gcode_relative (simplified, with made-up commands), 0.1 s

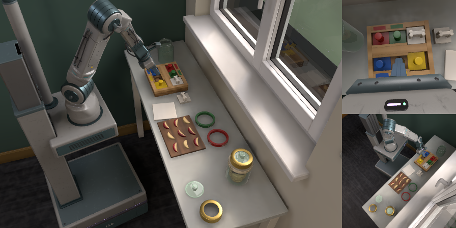R 472 69 70, 46 -8 -88, -17 -99 0, 0. Base. Camera -58 -1118 1079, 32 63 -71, 89 -46 -1

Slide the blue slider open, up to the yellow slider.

G91 G1 X-1.9 Y12.4 Z4.5 A0.0 B0.0 C0.0 S36.0
